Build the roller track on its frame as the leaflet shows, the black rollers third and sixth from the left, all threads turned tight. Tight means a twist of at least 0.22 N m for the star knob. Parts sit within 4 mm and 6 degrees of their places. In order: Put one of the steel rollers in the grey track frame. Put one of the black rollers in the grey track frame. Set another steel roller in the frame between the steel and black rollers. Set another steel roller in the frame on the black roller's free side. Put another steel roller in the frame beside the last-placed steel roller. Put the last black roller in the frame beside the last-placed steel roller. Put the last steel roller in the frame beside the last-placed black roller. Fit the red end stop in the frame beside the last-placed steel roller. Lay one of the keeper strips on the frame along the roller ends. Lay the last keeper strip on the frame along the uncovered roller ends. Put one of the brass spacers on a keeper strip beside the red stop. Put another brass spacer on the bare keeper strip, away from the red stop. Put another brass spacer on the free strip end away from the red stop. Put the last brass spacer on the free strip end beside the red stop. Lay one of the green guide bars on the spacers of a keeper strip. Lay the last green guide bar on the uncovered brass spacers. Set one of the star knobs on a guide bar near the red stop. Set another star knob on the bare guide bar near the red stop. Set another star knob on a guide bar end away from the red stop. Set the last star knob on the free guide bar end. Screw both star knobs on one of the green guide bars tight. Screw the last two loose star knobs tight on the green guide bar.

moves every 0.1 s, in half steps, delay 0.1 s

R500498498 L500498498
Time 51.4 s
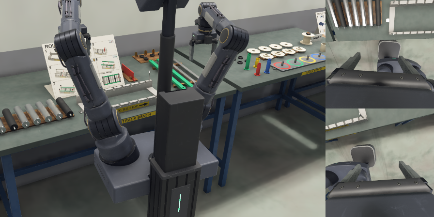C530 R557669670500600500590500543110e575617594 L414658626500600500590500543110e428617551

R500494498 L500494498
R500482498e500482500 L500482498e500482500
R502464498e500464500 L502464498e500464500
R502452498e500456500 L502452498e500456500
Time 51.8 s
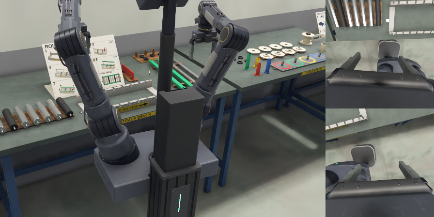C530 R557665670500600500590500543110e575614594 L414653626500600500590500543110e428613551

R500450498e500458500 L500450498e500458502
R500452498e500460500 L500452498e500460502
R500456498e500460500 L500456498e500460500
R500460498e500460500 L500462498e500460498
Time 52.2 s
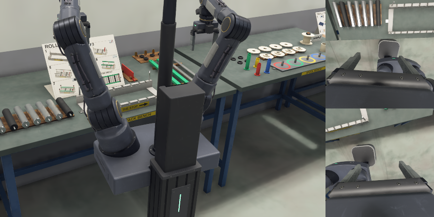C530 R557656670500600500590500543110e575607594 L414644626500600500590500543110e428606552

R500470498e500460498 L500470498e500460496
R502486498e500472498 Le500472496
R502496498
hold
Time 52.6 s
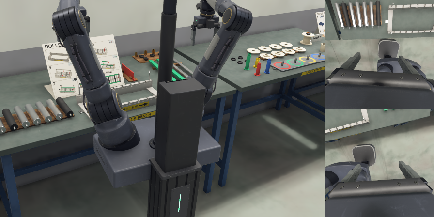C530 R557651670500600500590500543110e575598594 L414639626500600500590500543110e428598551

hold
hold
L476508497500492500460
L448522496500484500460
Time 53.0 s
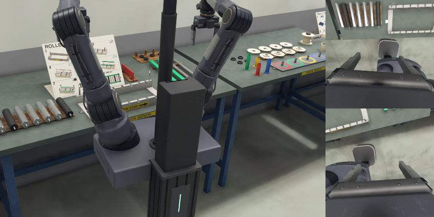C530 R557651670500600500590500543110e575599594 L413639626500600500590500543110e428598551

L426532494500478500460
L412538493500474500460
L408538487502476500460
L409540479502480502466
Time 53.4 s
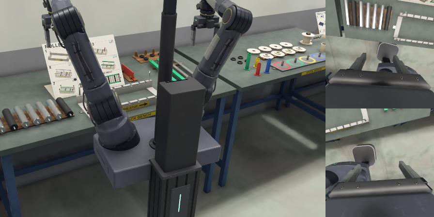C530 R557651670500600500590500543110e575599594 L394648625501600500580499560070e426598554

L409540473500484502500
L411540471500488502500
L415544474500492500500
L417550476500496500500
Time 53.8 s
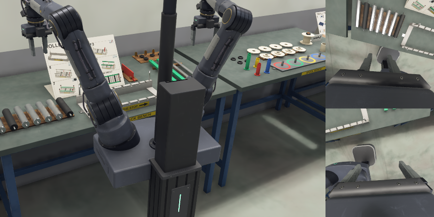C530 R557651670500600500590500543110e575599594 L376656620500600500574500567043e424599557

L418560482
L424564490502502502500
L426568494502504502500
L430572496500506502500
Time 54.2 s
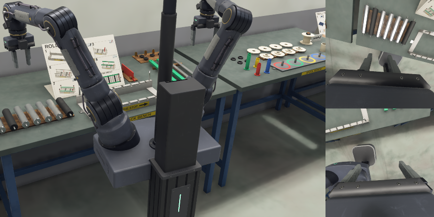C530 R557651670500600500590500543110e575599594 L356672617501600500574499567043e415604567

L434572500500508502500
L434576504500510502500
L436576506500510502500
L440578506502510500500
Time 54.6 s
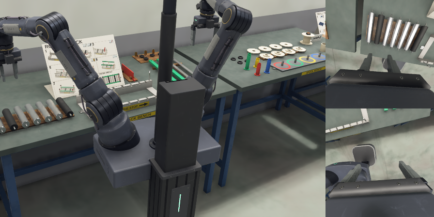C530 R557651670500600500590500543110e575599594 L343687617500600499578500562043e408610573

L442580504502510500500
L444584504500508502500
L450588505500508502500
L458590505502508502500
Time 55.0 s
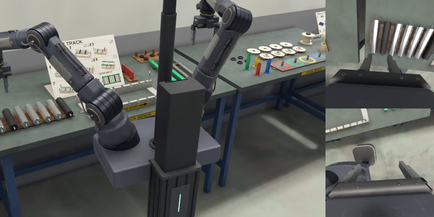C530 R557651670500600500590500543110e575599594 L329708619500600500583500556043e394625582

L466594505502506502500
L474592503500504500500
L484576502500502500500
L494554500
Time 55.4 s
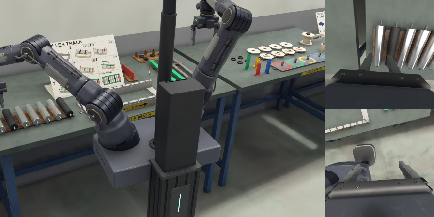C530 R557651670500600500590500543110e575599594 L322728620501600500585500553043e386638586

L500526500
hold
L502498500
hold
hold
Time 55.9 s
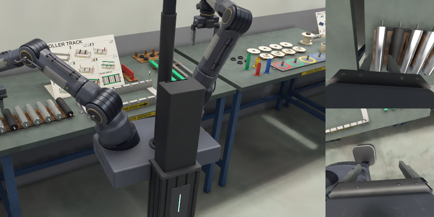C530 R557651670500600500590500543110e575599594 L322731620500600500585500553043e385640586

hold
L504496498
hold
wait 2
L500516500
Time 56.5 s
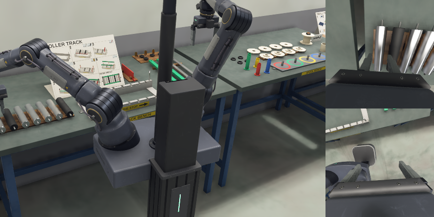C530 R557651670500600500590500543110e575599594 L322731620500600500585500553043e386640586

L500534500
L500540500
L500536498
L502532498
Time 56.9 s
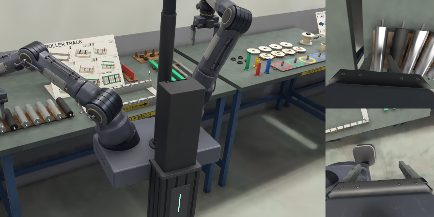C530 R557651670500600500590500543110e575599594 L322739620500600500585500553043e384644588

L502526498
L502516500
hold
L502498498
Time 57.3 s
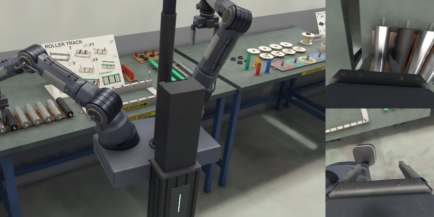C530 R557651670500600500590500543110e575599594 L322743620500600500585500553043e383647588

L502498498500500500483
hold
hold
hold
hold
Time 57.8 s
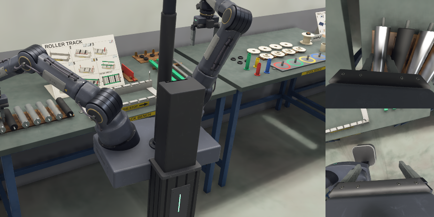C530 R557651670500600500590500543110e575599594 L322743620500600500585500553035e383647588

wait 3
L502470498
L504442500
L520422511
L541416519500502500500
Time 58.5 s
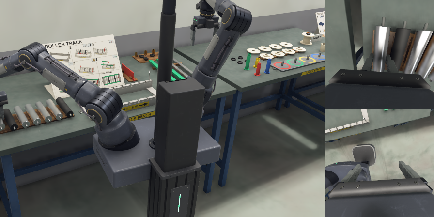C530 R557651670500600500590500543110e575599594 L323736620500600500585500553035e386640587

L563422532
L579440536500502500500
L587452541500500500500
L591458543500496500500
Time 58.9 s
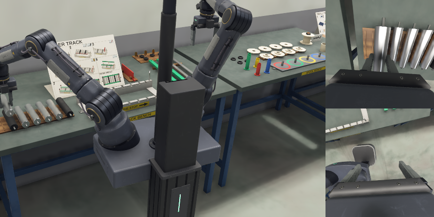C530 R557651670500600500590500543110e575599594 L335722626500600500585500552035e393629587

L593464545500494500500
L593468545500492500500
L595468545
L593468543500496498500
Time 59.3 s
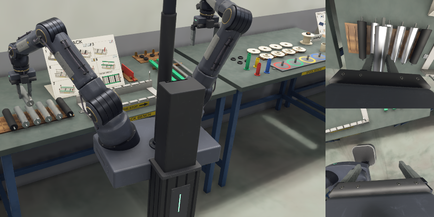C530 R557651670500600500590500543110e575599594 L357714638499600500583501556035e406616588

L593466543500498498500
L593464543
L591462543500502500500
L591464541
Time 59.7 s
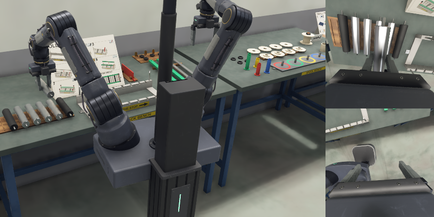C530 R557651670500600500590500543110e575599594 L377707647500600500582500557035e415610589

L593462543500502500500
L593464543
L591472543500504500500
L593484543
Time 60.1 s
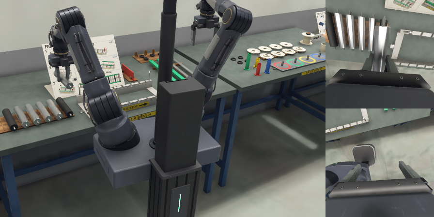C530 R557651670500600500590500543110e575599594 L395700656499600500583501556035e421608590

L593504543500504498500
L585528540
L571556534502502500500
L557578524
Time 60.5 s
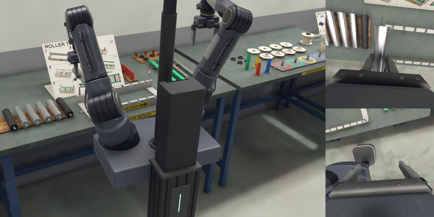C530 R557651670500600500590500543110e575599594 L415701666500600500584500554035e428608597

L538592515
L522594507
L510580502
L502560498
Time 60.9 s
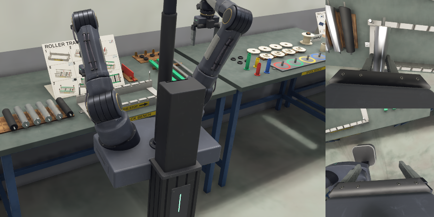C530 R557651670500600500590500543110e575599594 L424723670500600500584500553035e431616610

L498528498
hold
L500496498
hold
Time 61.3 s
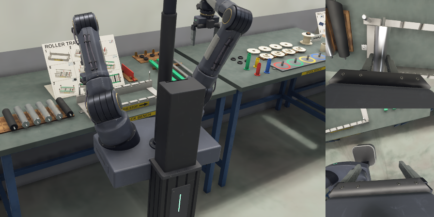C530 R557651670500600500590500543110e575599594 L424729670500600500584500554035e430618611

hold
hold
L498498498
hold
L498498496
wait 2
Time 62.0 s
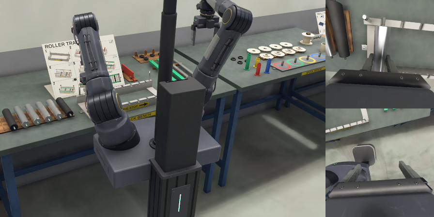C530 R557651670500600500590500543110e575599594 L424729670500600500584500554035e430618611

hold
L500516498500502500500
L502532498
L502534498
L500524498
